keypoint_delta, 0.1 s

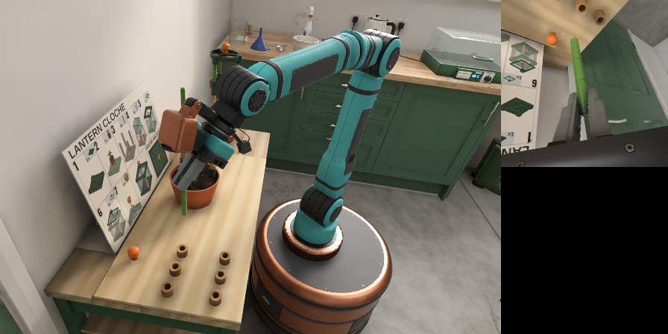R -102 419 511, -50 76 -41, 63 -1 -77, 11. Camera 675, 6 58 81, 100 -10 0

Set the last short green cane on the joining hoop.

R515459558501500505485501520
